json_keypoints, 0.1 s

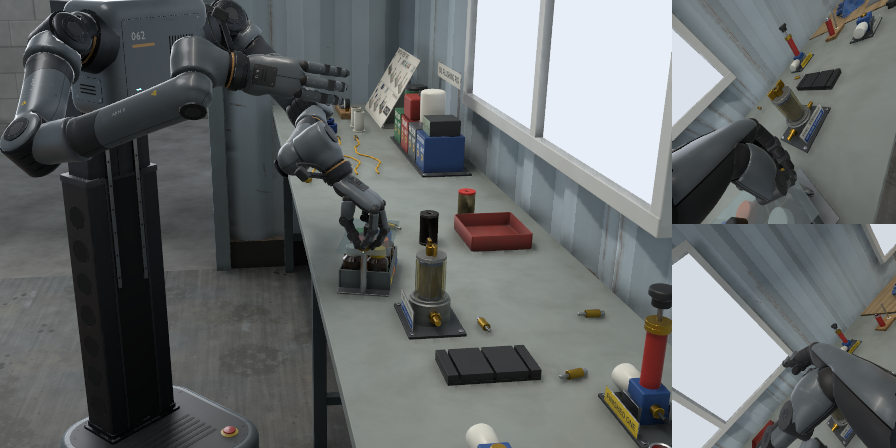R 614 -66 473, -8 97 -22, 100 7 -7, 96, tips 17 -13 122, 29 106 123, 6 107 125, -18 107 121. L 619 74 118, 0 0 -100, -96 -29 0, 2, tips 22 -39 121, 24 -51 122, 6 -65 126, -14 -42 57. Base. Camera 1547 -1156 692, -59 73 -33, 78 63 0
{"right": {"points": [623.6, -182.8, 499.3, 555.9, -70.2, 477.1, 671.4, -62.1, 469.2], "thumb": [16.8, -12.7, 121.9], "index": [29.1, 106.0, 123.5], "middle": [5.6, 107.0, 124.6], "ring": [-18.0, 106.8, 121.1]}, "left": {"points": [618.9, 74.4, 238.1, 608.7, 70.6, 118.0, 630.1, 77.1, 118.1], "thumb": [21.6, -39.1, 120.9], "index": [23.9, -51.3, 122.1], "middle": [5.6, -64.8, 125.8], "ring": [-13.5, -42.4, 56.6]}, "base": [0.0, 0.0, 0.000]}

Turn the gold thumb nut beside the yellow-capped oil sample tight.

{"right": {"points": [623.8, -182.5, 499.3, 556.1, -69.8, 477.1, 671.5, -61.7, 469.2]}, "left": {"points": [619.2, 77.4, 236.8, 608.1, 73.8, 116.8, 630.8, 80.9, 116.8], "thumb": [21.5, -38.2, 120.8], "index": [23.9, -52.3, 122.1], "middle": [5.6, -65.8, 125.8], "ring": [-13.3, -41.7, 56.8]}}
